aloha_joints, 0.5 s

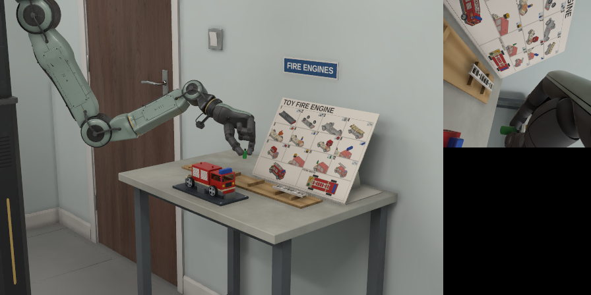R joints 40 19 99 -34 -66 -26, 484 -518 160, -36 -67 -64, 86 -51 5, 0, tips 19 43 149, 22 69 150, 8 53 76, -14 51 67. Torso joints 653. Base. Camera -820 -1955 648, 63 74 -24, 76 -65 0
[0.692, 0.326, 1.720, -0.592, -1.144, -0.461, 0.00, 0.019, 0.043, 0.149, 0.022, 0.069, 0.150, 0.008, 0.053, 0.076, -0.014, 0.051, 0.067, 0.653, 0.000, 0.000, 0.000]

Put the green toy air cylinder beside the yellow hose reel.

[0.776, 0.164, 2.077, -0.147, -1.186, -0.933, 0.00, 0.020, 0.053, 0.146, 0.024, 0.059, 0.147, 0.008, 0.053, 0.076, -0.014, 0.051, 0.068, 0.653, 0.000, 0.000, 0.000]
